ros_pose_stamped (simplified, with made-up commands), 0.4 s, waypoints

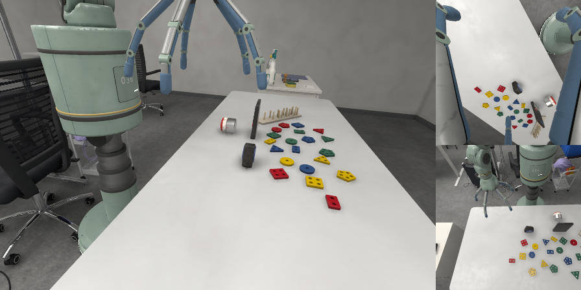R 504 -295 288, 0 0 -100, 2 100 0, 182, tips 0 -125 174, 119 -39 175, 74 102 175, -74 102 175, -119 -39 175. Camera 638 -682 365, -21 87 -45, 97 25 4
pose: {position: {x: 0.5035, y: -0.2950, z: 0.2877}, orientation: {x: -0.008, y: -1.000, z: 0.000, w: 0.000}}
gripper: {position: 0.1823}
thumb: {thumb_x: 0.0000, thumb_y: -0.1246, thumb_z: 0.1740}
index: {index_x: 0.1189, index_y: -0.0386, index_z: 0.1754}
middle: {middle_x: 0.0741, middle_y: 0.1020, middle_z: 0.1751}
ring: {ring_x: -0.0741, ring_y: 0.1020, ring_z: 0.1751}
little: {little_x: -0.1189, little_y: -0.0386, little_z: 0.1754}

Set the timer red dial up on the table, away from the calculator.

pose: {position: {x: 0.4982, y: -0.2344, z: 0.2777}, orientation: {x: -0.136, y: -0.991, z: -0.001, w: -0.009}}
thumb: {thumb_x: 0.0000, thumb_y: -0.1119, thumb_z: 0.1840}
index: {index_x: 0.1093, index_y: -0.0352, index_z: 0.1813}
middle: {middle_x: 0.0675, middle_y: 0.0927, middle_z: 0.1820}
ring: {ring_x: -0.0675, ring_y: 0.0927, ring_z: 0.1820}
little: {little_x: -0.1093, little_y: -0.0352, little_z: 0.1813}
